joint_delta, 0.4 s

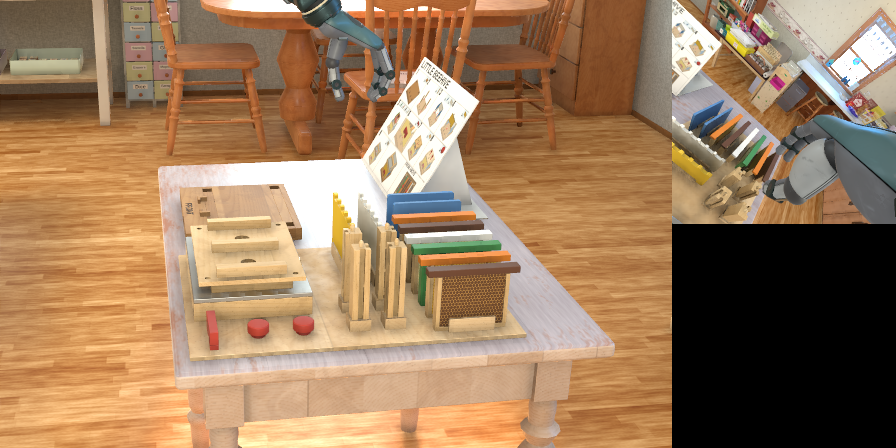R joints 84 61 62 20 0, 150 -740 394, 0 0 -100, 10 -99 0, 38, tips 15 20 125, 24 73 125, 6 74 125. Torso joints 908. Base. Camera -1451 -572 804, 93 -8 -37, -8 -100 2

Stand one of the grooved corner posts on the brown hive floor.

R500497502501500499t500500499i500500500m500500500 T458 B500500500
